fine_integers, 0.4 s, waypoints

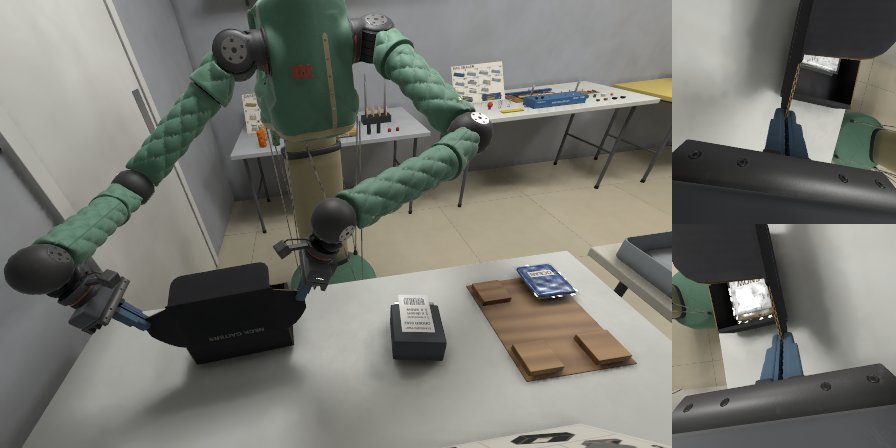R 739 -567 193, 3 44 -90, 99 -11 -3, 2. L 778 -227 193, -7 -43 -90, -99 12 3, 2. Base. Camera 1259 -243 709, -79 19 -58, 28 96 -8
73871,-56720,19314,-20825,-18442,-4563,199,77816,-22722,19254,18421,-20587,3910,201,0,0,0

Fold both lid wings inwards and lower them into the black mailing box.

71978,-56199,19238,-23177,-16349,-5603,0,75928,-22787,19196,20919,-18707,5070,26,-13,3,-5
